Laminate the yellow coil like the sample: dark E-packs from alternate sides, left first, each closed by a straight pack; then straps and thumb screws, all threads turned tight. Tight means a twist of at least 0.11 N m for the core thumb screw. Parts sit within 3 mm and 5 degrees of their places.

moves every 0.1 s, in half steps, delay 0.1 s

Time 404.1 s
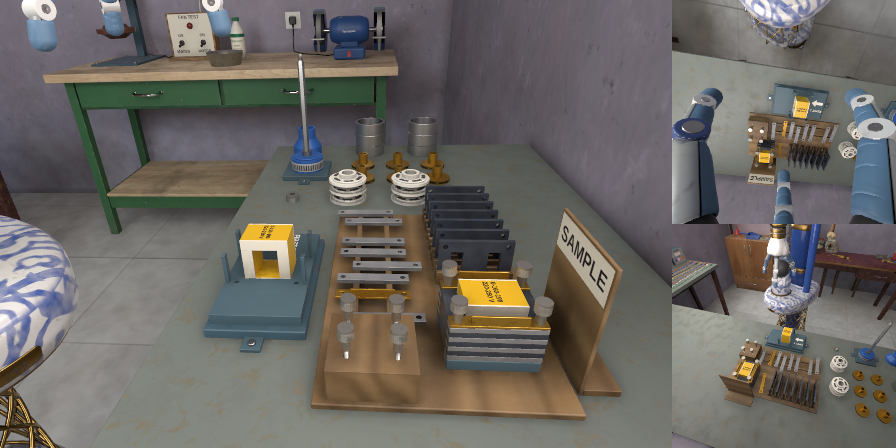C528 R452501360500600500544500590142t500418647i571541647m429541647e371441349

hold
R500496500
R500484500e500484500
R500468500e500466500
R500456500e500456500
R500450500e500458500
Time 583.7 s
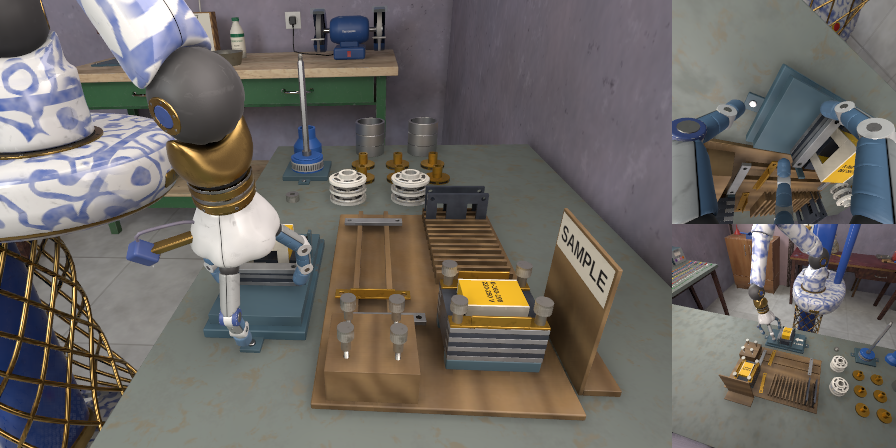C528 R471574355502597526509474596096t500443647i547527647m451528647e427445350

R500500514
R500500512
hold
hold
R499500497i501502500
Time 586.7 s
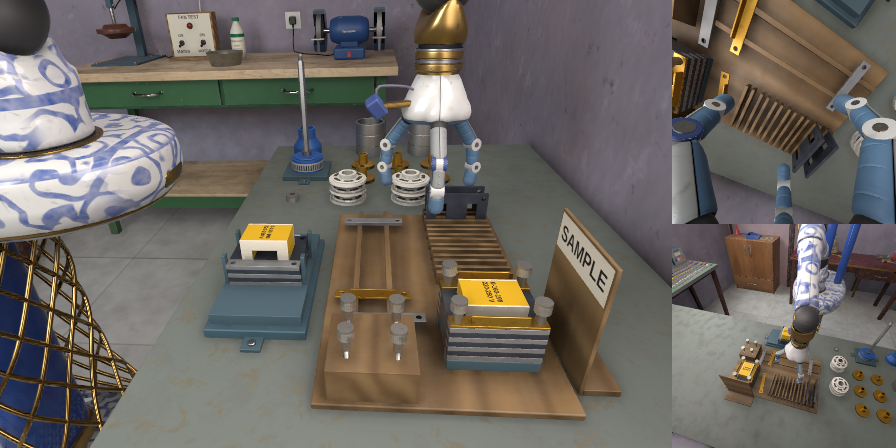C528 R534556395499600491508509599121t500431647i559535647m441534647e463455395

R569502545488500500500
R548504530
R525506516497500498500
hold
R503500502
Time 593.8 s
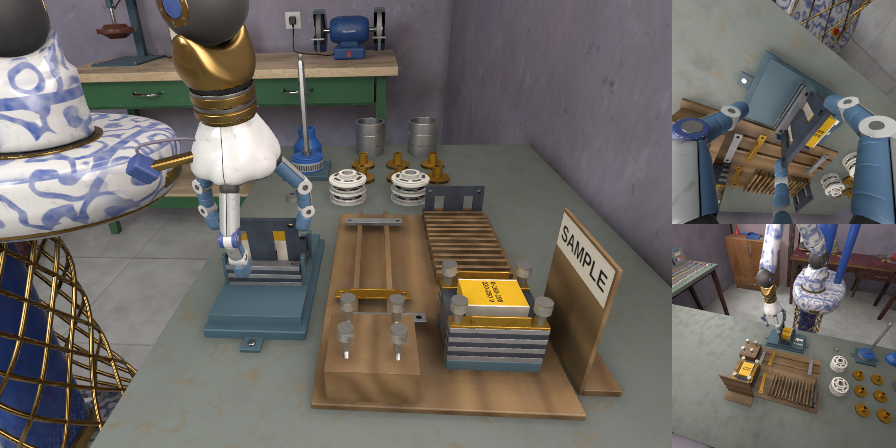C528 R472558362501599517508483598099t500447647i554526647m447526647e424431366

R498504492
R500502486500500500500
R499504483
R499504483
R498502487
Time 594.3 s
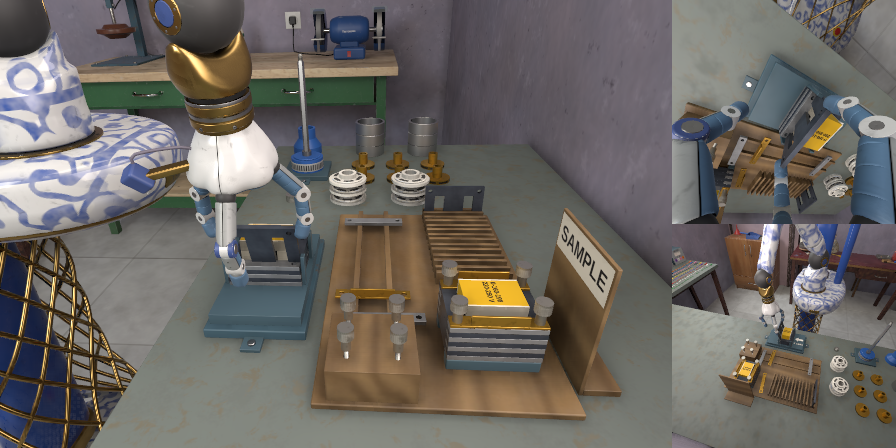C528 R471559358502598517508483598098t500447647i553526647m446526647e424432364

hold
R500500500
hold
hold
R500504493
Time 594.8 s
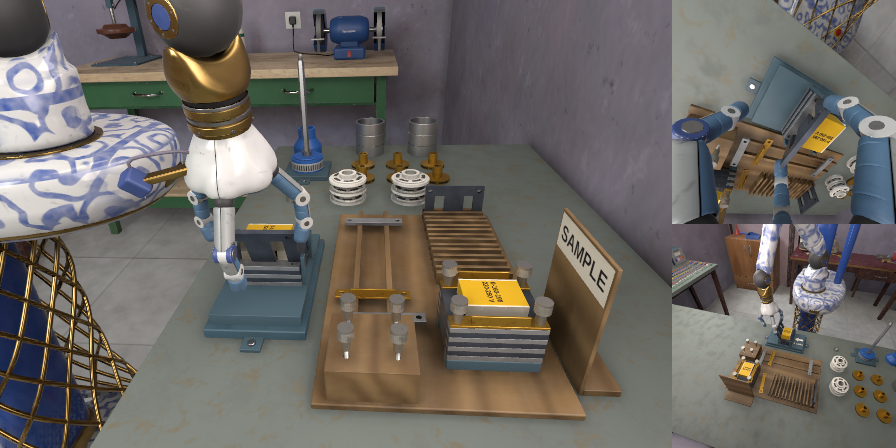C528 R471560358502599517508483598098t500447647i553526647m446526647e424432364

R499512483
R499524471
R498532466
R497538470
R498538480
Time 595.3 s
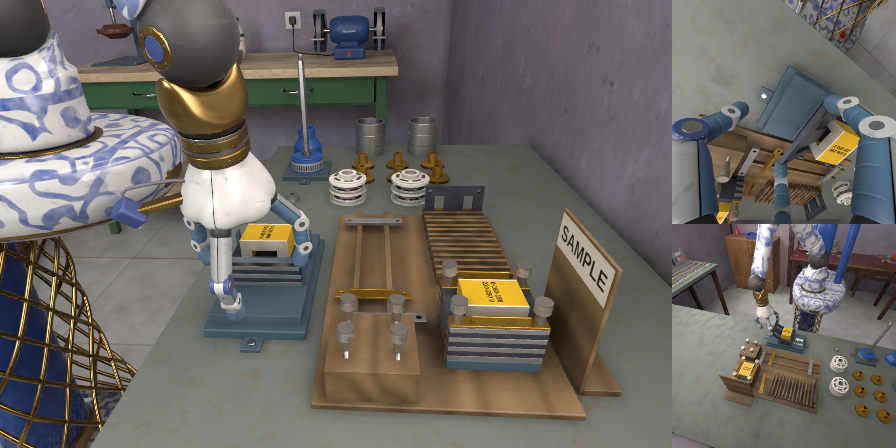C528 R471567351501598517508482598098t500447647i553526647m446526647e427438357

R501530491
R499522502
R500512507
R500504512
R500498512
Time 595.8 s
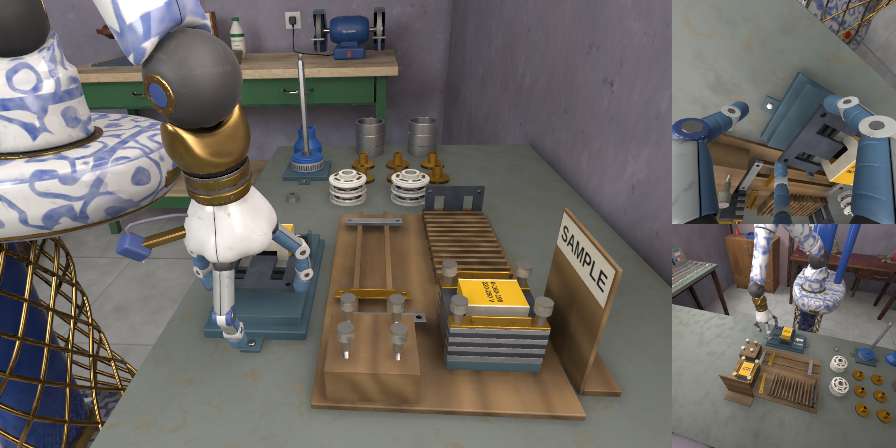C528 R471572351501599517508483598098t500447647i553526647m446526647e429442355

R501496510
R501498506
hold
hold
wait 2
R500498504
